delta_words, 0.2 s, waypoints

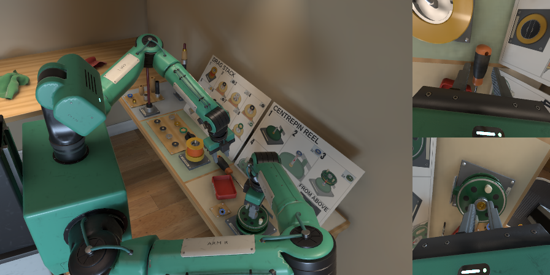R 210 863 698, 1 100 1, -49 1 -87, 23. L 114 889 979, 17 97 18, 83 -23 50, 41. Base. Camera 949, 4 63 77, 100 -6 0

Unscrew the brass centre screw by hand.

R left 1 near 1 cw 49 L left 12 up 68 near 42 tipnear 4 tipleft 3 close 3 B500500500
